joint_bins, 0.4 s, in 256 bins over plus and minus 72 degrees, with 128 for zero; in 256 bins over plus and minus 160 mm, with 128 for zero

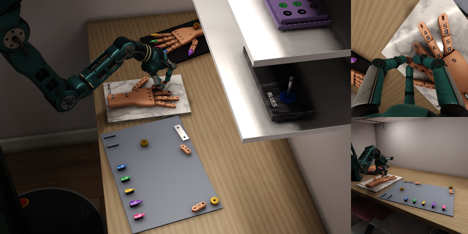R joints -30 15 96 -16 -56 -162, 538 226 54, 28 8 -96, -93 -24 -29, 19, tips 0 -18 152, 15 9 152, -15 9 152. Torso joints 657. Base. Camera 336 -1238 1389, 12 69 -72, 99 -16 0

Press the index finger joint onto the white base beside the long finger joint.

128 128 127 128 129 128 7 128 128 128 127 128 128 129 128 128 128 128 128 128
